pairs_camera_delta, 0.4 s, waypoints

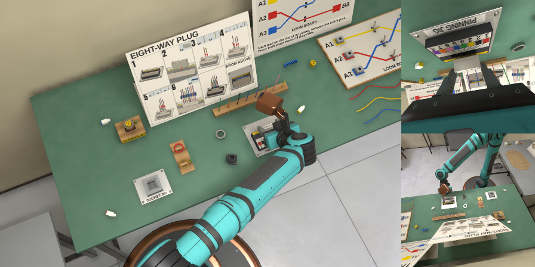R 233 -25 1437, -27 -33 91, -92 36 -14, 56. Camera 1392, 0 -37 -93

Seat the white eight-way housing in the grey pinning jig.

position x=+4 y=+6 z=-1 rotation rx=+0.0 ry=+0.1 rz=+0.3 grip=-8
